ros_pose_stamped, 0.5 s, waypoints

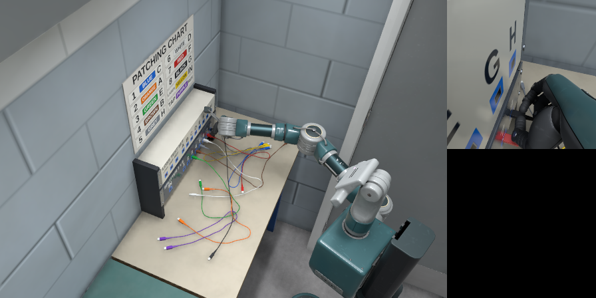R 792 -148 106, 49 16 -86, 29 -96 -1, 0, tips 18 36 106, 19 57 109, 6 46 62, -10 43 56, -22 42 50. Base. Camera -102 791 1345, 46 -52 -72, -72 -69 4
pose: {position: {x: 0.7923, y: -0.1480, z: 0.1063}, orientation: {x: -0.954, y: -0.138, z: -0.264, w: 0.045}}
gripper: {position: 0.0004}
thumb: {thumb_x: 0.0176, thumb_y: 0.0356, thumb_z: 0.1064}
index: {index_x: 0.0186, index_y: 0.0565, index_z: 0.1087}
middle: {middle_x: 0.0063, middle_y: 0.0456, middle_z: 0.0620}
ring: {ring_x: -0.0101, ring_y: 0.0435, ring_z: 0.0556}
little: {little_x: -0.0224, little_y: 0.0416, little_z: 0.0502}
base: {forward: 0.0000, left: 0.0000, turn_left: 0.000}

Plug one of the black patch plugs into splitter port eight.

pose: {position: {x: 0.7925, y: -0.1479, z: 0.1062}, orientation: {x: -0.954, y: -0.138, z: -0.263, w: 0.045}}
gripper: {position: 0.0085}
thumb: {thumb_x: 0.0174, thumb_y: 0.0304, thumb_z: 0.1064}
index: {index_x: 0.0175, index_y: 0.0617, index_z: 0.1078}
middle: {middle_x: 0.0063, middle_y: 0.0456, middle_z: 0.0619}
ring: {ring_x: -0.0102, ring_y: 0.0435, ring_z: 0.0542}
little: {little_x: -0.0221, little_y: 0.0415, little_z: 0.0502}
